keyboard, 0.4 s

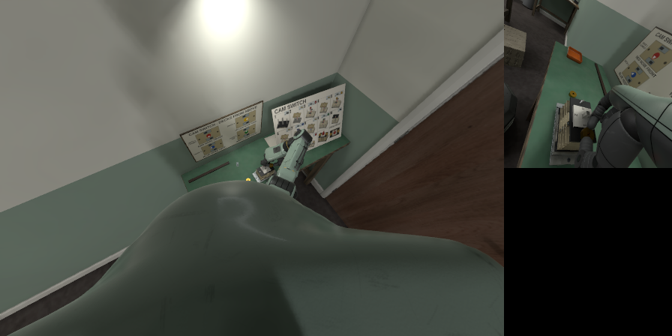R 111 892 471, -3 100 0, -100 -3 -4, 8, tips 23 37 128, 24 74 130, 8 54 76, -14 52 67. Camera 965, 0 89 45, 100 0 0

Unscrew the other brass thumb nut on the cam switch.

> d1 f1 e20 z3 thumb 0 -5 0 index 0 5 1
